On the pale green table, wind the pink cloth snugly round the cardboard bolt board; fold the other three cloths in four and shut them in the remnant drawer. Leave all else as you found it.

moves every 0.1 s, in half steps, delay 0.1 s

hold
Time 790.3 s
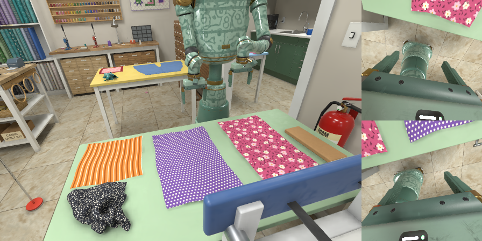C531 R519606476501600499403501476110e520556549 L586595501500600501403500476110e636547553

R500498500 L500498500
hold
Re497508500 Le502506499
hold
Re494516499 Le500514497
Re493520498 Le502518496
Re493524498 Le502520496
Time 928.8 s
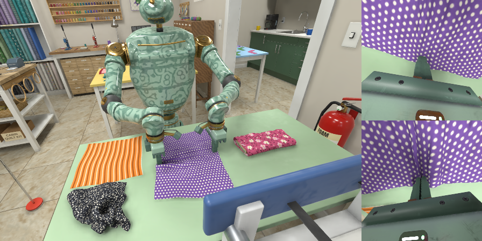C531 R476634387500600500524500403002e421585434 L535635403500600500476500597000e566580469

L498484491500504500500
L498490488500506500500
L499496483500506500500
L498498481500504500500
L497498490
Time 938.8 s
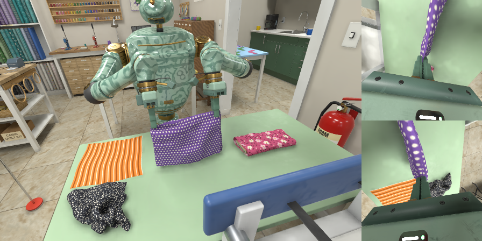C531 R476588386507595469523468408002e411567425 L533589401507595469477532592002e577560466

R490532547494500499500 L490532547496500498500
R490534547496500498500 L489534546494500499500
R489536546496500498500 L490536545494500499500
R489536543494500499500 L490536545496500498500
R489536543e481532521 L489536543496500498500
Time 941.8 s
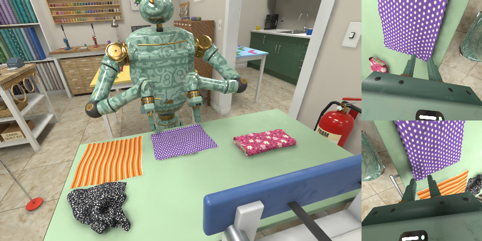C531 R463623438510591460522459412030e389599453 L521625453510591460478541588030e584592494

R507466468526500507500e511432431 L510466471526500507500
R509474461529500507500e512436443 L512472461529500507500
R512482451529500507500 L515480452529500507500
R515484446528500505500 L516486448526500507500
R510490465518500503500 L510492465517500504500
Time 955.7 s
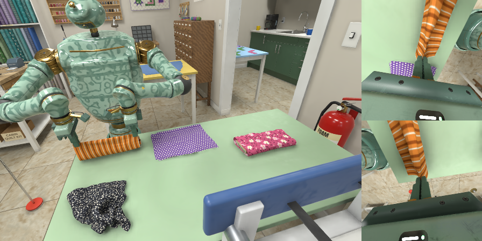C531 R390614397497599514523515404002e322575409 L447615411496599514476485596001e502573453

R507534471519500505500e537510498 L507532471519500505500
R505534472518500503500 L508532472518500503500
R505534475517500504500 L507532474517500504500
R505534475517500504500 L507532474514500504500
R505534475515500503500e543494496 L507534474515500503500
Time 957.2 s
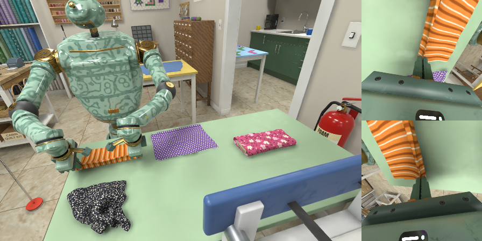C531 R393627383491592538522540411002e343576408 L450628398491592538478461589001e483576443

R498442501474500493500 L500442500475500495500
R501446494474500493500 L502446496475500495500
R504446492475500495500 L502446493474500493500
R504446489474500493500 L502446490474500493500
R503450485474500493500e485488497 L504448486474500493500
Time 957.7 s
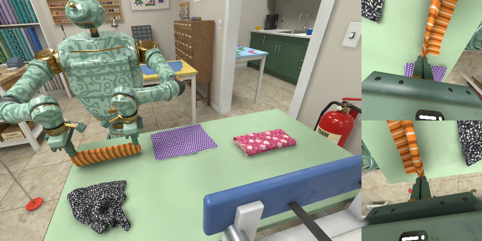C531 R393611383497599514524514404002e331571406 L450613397497599513476486596001e495571447

R505450478474500493500e490490498 L505450481472500495500
R505450475472500495500e493488498 L506452476474500493500
R505452472472500495500 L505452472474500493500
R505458472475500495500 L505456472475500495500e502496499
R504474483485500497500 L504474483485500497500
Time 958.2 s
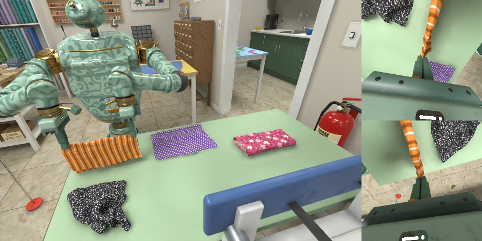C531 R395598376503599488524487404002e328567405 L452599391503599488476513596001e498566447

R502490496 L502492496
R500498500 L502498499499500498500
hold
hold
hold
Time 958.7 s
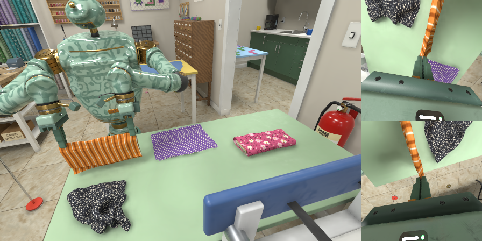C531 R395596374504599483524483404002e328566405 L453597389504598483476517596001e498567447

hold
R500502503
hold
hold
R500498500
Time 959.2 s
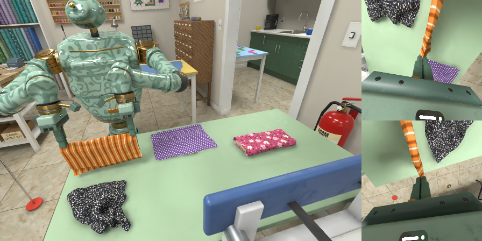C531 R395596375504599483524483404002e328567405 L453598389504598483476517596001e498567447

hold
hold
hold
hold
hold
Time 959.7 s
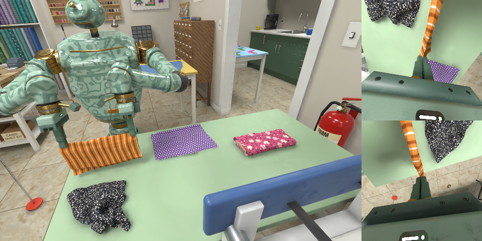C531 R395596375504599483524483404002e328567405 L453598389504598483476517596001e498567447

hold
hold
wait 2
R495510519496500498500 L495510519494500499500
R489522537490500498500 L489522537490500498500
R489524546487500497500 L489526546490500498500
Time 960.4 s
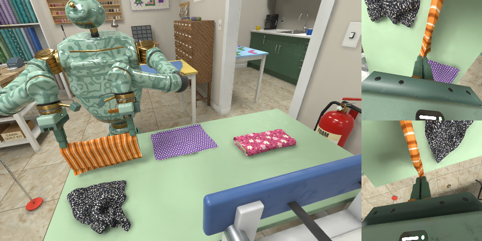C531 R395597376504598482523482405002e327567405 L452599390504598482476519595001e499568448

R490524545490500498500 L490526545490500498500
R490526542490500498500 L490526542490500498500
R490528542490500498500e480530519 L490526542490500498500e509530524
R489526543490500498500e481530521 L489526543490500498500e508530525
R490524542490500498500e483526520 L490526542490500498500e508526525
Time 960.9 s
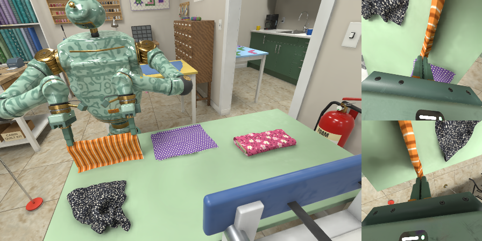C531 R392605388507596472523471407002e319575410 L449606402507596472477529593001e504575455

R490526542492500499500 L490526542492500496500e506524523
R490530542492500499500 L490530542492500496500
R491530539490500498500 L491530539490500498500
R491530539492500499500 L491530539492500499500
R491532539492500499500 L491532539493500498500
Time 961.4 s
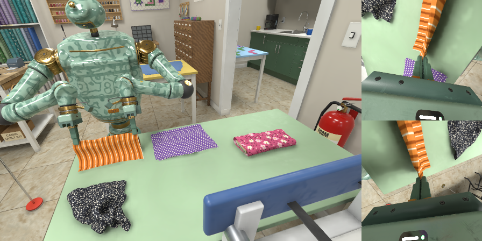C531 R389613399509592463522462410002e314582416 L446614414509592463478538590001e505582462

R491534539492500499500 L491534536492500496500
R489534537493500498500 L491534536490500498500
R491534536492500496500 L491534536493500498500
R491534536493498498500 L491534536493500498500
R491536536494498499500 L491536536493500498500
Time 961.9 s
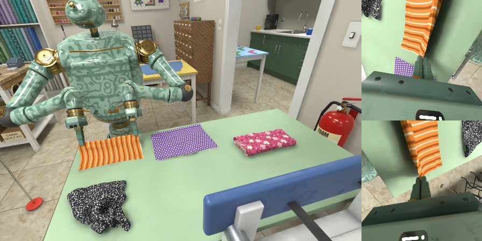C531 R387622409511589456521455413002e311590423 L444623424511589456478545586002e505590470

R491536536494500499500 L491538536494500499500
R493534532494500499500 L493534532496500498500
R495520519496500498500 L495520519497502500500
R498506507 L498506507
L501500502500500500500
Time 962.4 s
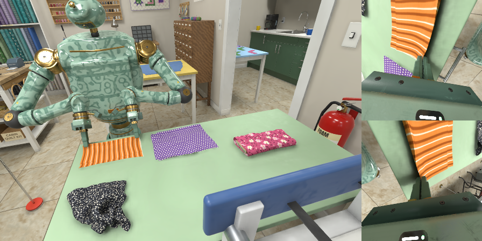C531 R385631418512587451521450416002e308595430 L442632432512587451479550584002e504596477

R500500500
hold
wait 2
L499500498
L500500497
R500498497
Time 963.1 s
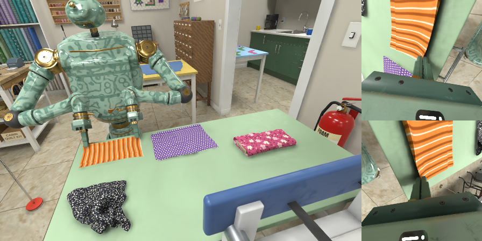C531 R385631418512587452521450416002e307595430 L442632432512587452479550584002e505596478

hold
R500500500
hold
hold
R502476493504500502500 L501476492503500500500
R505454481508500504500 L505454481508500501500
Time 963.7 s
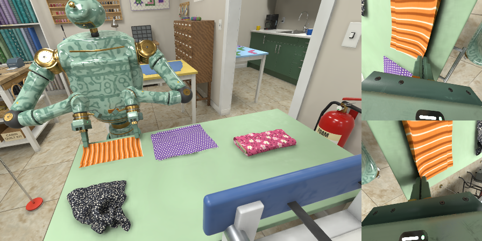C531 R385630417512587452521450416002e307595430 L442632432512587452479550584002e505596477

R507448474510500502500 L505448475510500502500
R508450472510500502500 L505452472510500502500
R507454471510500502500 L507454471510500502500
R507456468510502502500 L509456470510498502500
R509458464511500501500 L509458467511500504500
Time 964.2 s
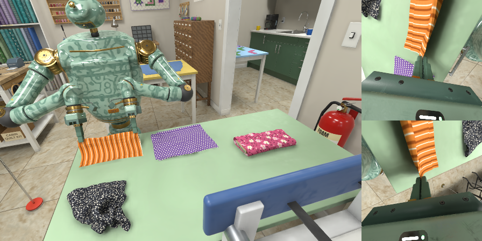C531 R386617410510591460522459412002e312588421 L444618424510591460478541588002e505589468

R509460461513500503500 L509458461513500503500
R511462460513500503500 L510462458513500503500
R511466457513500503500e518474478 L511468457511500504500
R510474455511500501500 L511474454511500504500e492482478
R510482453510500502500 L511480454513500503500e487486477
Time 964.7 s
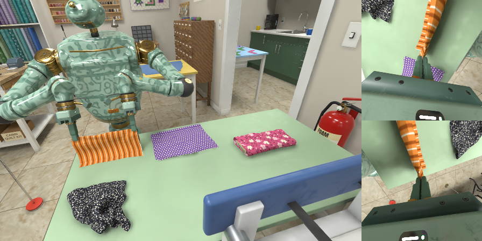C531 R389607398507596472523471407002e316578413 L447608413507595471477530593002e505578459

R512486449511500504500 L510486450513500503500
R512490451511500504500 L512490451510500502500
R507494471506500501500 L509494470
R501498492 L504496492500500500500
hold
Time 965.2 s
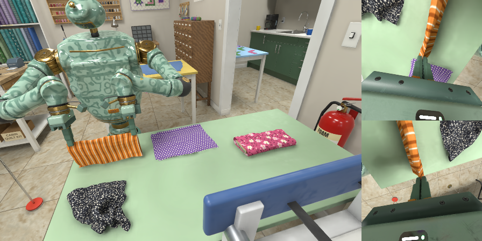C531 R392604387505598480524479405002e321575409 L449606401505598480477521595001e502575454

hold
hold
hold
hold
hold
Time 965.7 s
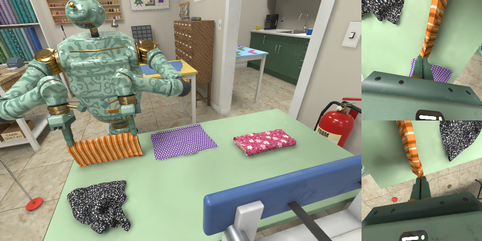C531 R392604387505598479524479405002e321575409 L449605402505598480477521595001e502575454

hold
hold
hold
hold
hold
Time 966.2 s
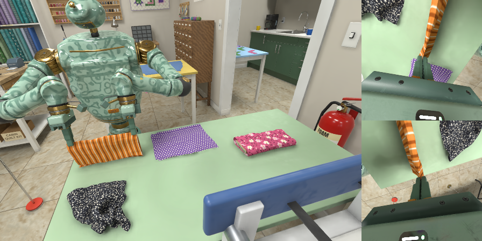C531 R392604387505598479524479405002e321575409 L449605402505598480477521595001e502575454

R503498487 L498502501
R505500478497500500500 L500506503497500500500
R504508486494500499500 L499514506494500499500
R498516504492500499500 L498518510493500498500
R495522519490502498500 L497522515490500498500
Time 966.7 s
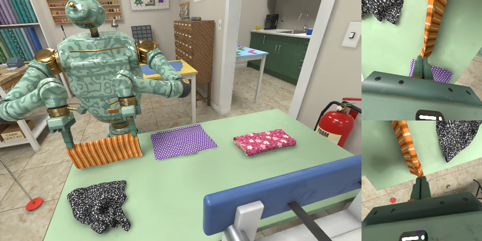C531 R393606384506597477524476406002e323576410 L449608402505597477477524594001e502577455

R492530528490500498500e485538526 L494528521489500496500
R491532533490500498500 L495528525489500496500
R491530536487500497500 L493528529490500498500e499536530
R491530539487500497500 L491528530490500498500
R490530542490500498500 L493528532489500496500
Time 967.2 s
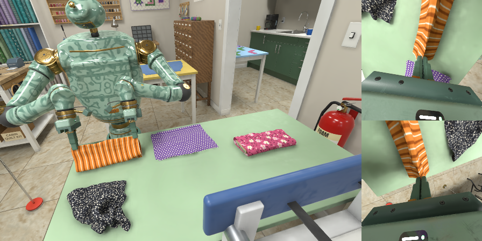C531 R391614393508594467523466409002e318585416 L448615409508594467478534591002e502585462

R490530542490500498500 L493528532487500497500
R491528539489500499500 L493528532490500498500
R491528539490500498500 L493530532490500498500
R491530536493500498500 L491530530490500498500
R492530535492500499500 L493530529493500498500
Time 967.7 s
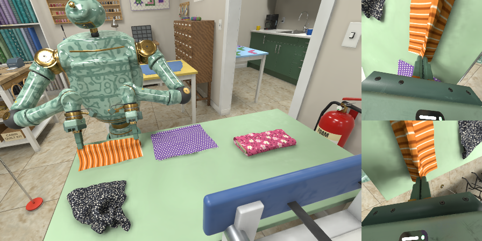C531 R388622404511590458521457412002e313593424 L445624417510590458479544587002e502593471

R491530533492500499500 L493530529493500498500
R491530533493500498500 L493530529493500498500
R493526532493500498500 L492528528493500498500
R495516519 L496516517
hold
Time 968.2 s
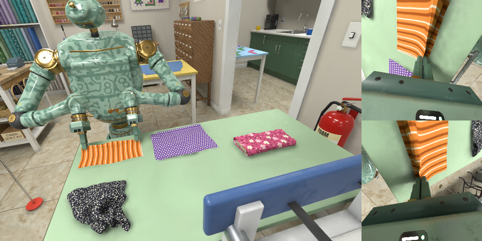C531 R386630412512587452521451416002e309598432 L443632425512587452479550584002e502598479

R500500500 L501500502500500500500
hold
hold
R500500500497500500528 L500500500500500500528
R500500500
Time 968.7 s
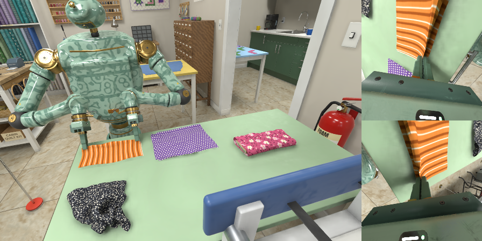C531 R386630412512587452521450416002e309598433 L443632425512587452479550584004e502599479

R498500501500500500500
hold
hold
R501496502 L500498500
R500494503 L500496503
R498492504 L499492506
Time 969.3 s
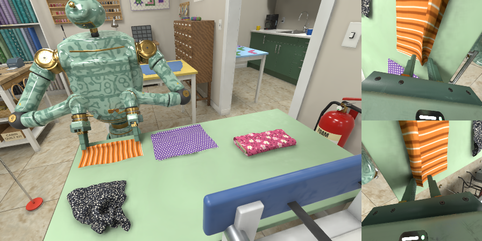C531 R386630412512587451521450416030e309598433 L444632425512587452479550584030e502599479

R498490507 L499488508
R496482517 L497480515
R496472524 L492472522
R497462521503500500500 L493464519
R499454508507500502500 L498456510504500502500
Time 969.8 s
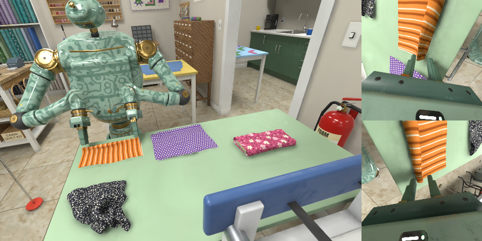C531 R385625416512587452521450416030e309599434 L442626429512587452479550584030e501600480

R503444482510500502500e521462444 L503444485511500504500e506460441
R510436458514500504500e513412403 L507436461515500503500e525410404
R510440440517500504500e507394406 L510440443518500503500e527394407
R512446433517500504500e507416437 L513446437518500503500e516416435
R512456433517500504500e513448463 L512454436517500504500
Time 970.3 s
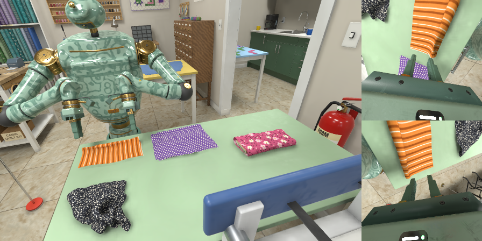C531 R387610407509592462522461411030e314585418 L444611420509592462478539590030e504585464

R514464432515500503500e519468476 L510462434514500504500
R516470425514500501500e525478480 L511470429514500504500
R516472419514500501500e532480479 L513472422514500504500
R517476414514502504500e539482481 L515476415513500503500
R517480408513500503500 L516480409513500503500
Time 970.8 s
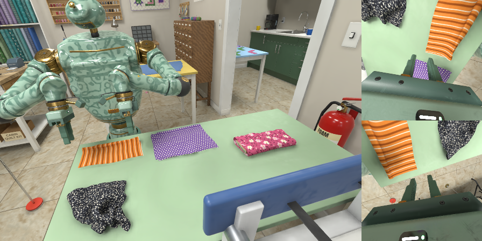C531 R391601386506597477523476406030e320575410 L448602400506597477477524594030e501575453

R519486404513500503500e550474479 L515486405513498503500
R517494405513500503500e556472480 L514490408511500504500
R510496440 L510496443507500502500
R503498482 L504500483
hold
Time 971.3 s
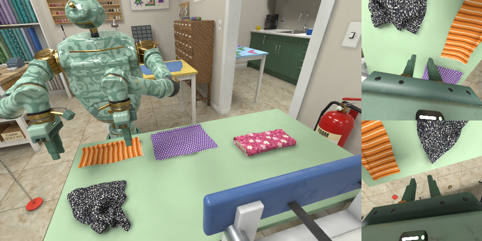C531 R395598365504599488524487404030e333569405 L451600379503599488476512596030e488570442

hold
hold
hold
B501500500
B503500500
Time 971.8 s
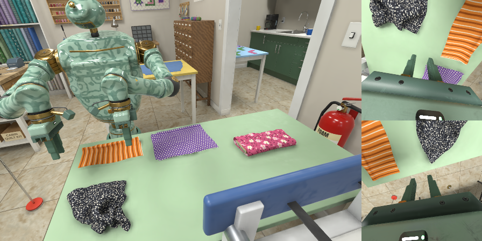C531 R395598365504599486524486404030e333569405 L451600379503599487476514596030e488570442

B507500499
B511499499
B514499499
B516499499
L500498500 B517500499
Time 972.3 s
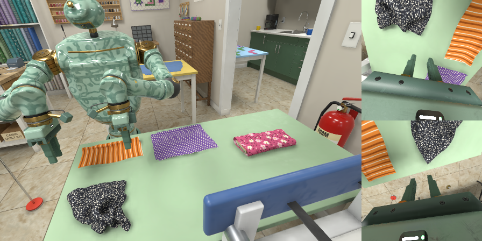C531 R396598360504599486524486404030e334569401 L452600374503599487476514596030e489570438

B519500499
B521499499
B521499499
B520499499
B519499498
